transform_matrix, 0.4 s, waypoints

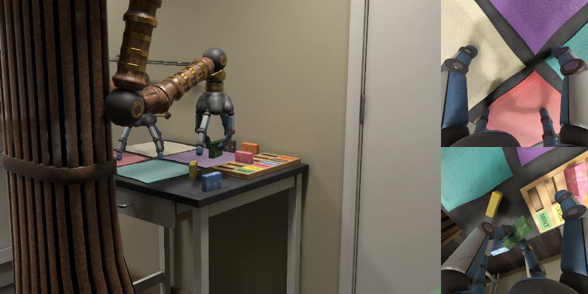R 361 -196 939, 0 0 -100, 29 -96 0, 16, tips 0 -17 178, 116 0 177, 0 19 178, -116 0 177. L 428 253 843, 0 0 -100, 0 -100 0, 195, tips 0 110 179, 110 0 179, 0 -110 179, -110 0 179. Base. Camera -1085 -1469 1327, 74 64 -20, 65 -76 0
right matrix: 0.958 0.285 -0.004 0.361 0.285 -0.958 -0.004 -0.196 -0.005 0.003 -1.000 0.939; gripper: 0.016; thumb: 0.000 -0.017 0.178; index: 0.116 0.000 0.177; middle: 0.000 0.019 0.178; ring: -0.116 0.000 0.177
left matrix: 1.000 0.000 -0.002 0.428 0.000 -1.000 -0.001 0.253 -0.002 0.001 -1.000 0.843; gripper: 0.195; thumb: 0.000 0.110 0.179; index: 0.110 0.000 0.179; middle: 0.000 -0.110 0.179; ring: -0.110 0.000 0.179
base: 0.000 0.000 0.000

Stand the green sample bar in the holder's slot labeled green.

right matrix: 0.724 0.690 0.000 0.393 0.690 -0.724 0.003 -0.189 0.002 -0.002 -1.000 0.939; gripper: 0.001; thumb: 0.000 -0.002 0.170; middle: 0.000 -0.004 0.165
